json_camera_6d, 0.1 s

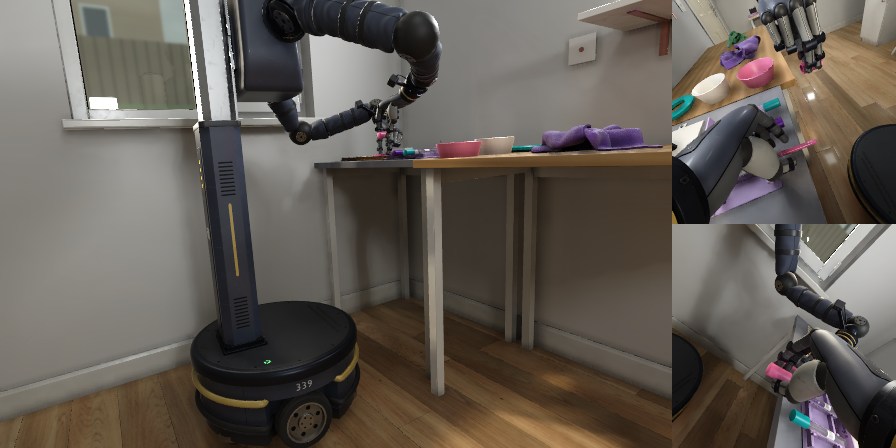R 153 -292 1248, -13 89 43, -58 -42 70, 15, tips 15 30 125, 24 59 126, 6 60 125, -10 43 56, -22 42 51. L 175 -258 1400, -17 98 -10, -58 -2 82, 11, tips 15 -28 124, 15 -65 126, 7 -44 74, -10 -40 66, -21 -39 59. Base. Camera 807, -6 -98 -17
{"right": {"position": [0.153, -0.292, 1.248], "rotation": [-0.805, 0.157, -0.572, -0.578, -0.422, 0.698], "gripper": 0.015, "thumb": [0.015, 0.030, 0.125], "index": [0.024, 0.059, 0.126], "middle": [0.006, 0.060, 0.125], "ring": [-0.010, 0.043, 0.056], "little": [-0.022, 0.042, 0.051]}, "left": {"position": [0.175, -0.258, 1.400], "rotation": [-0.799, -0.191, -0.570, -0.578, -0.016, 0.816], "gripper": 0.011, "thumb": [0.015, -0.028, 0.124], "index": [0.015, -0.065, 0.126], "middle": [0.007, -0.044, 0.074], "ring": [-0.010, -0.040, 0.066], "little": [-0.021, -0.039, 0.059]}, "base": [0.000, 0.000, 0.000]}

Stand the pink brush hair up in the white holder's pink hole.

{"right": {"position": [0.153, -0.292, 1.248], "rotation": [-0.805, 0.157, -0.572, -0.578, -0.422, 0.698], "gripper": 0.000, "thumb": [0.017, 0.043, 0.121], "index": [0.022, 0.050, 0.123], "middle": [0.005, 0.056, 0.124], "ring": [-0.011, 0.044, 0.055], "little": [-0.021, 0.041, 0.051]}, "left": {"position": [0.175, -0.257, 1.400], "rotation": [-0.797, -0.193, -0.572, -0.581, -0.013, 0.814], "gripper": 0.007, "thumb": [0.015, -0.033, 0.124], "index": [0.015, -0.059, 0.126], "middle": [0.006, -0.044, 0.074], "ring": [-0.010, -0.041, 0.066], "little": [-0.021, -0.039, 0.059]}, "base": [0.000, 0.000, 0.000]}
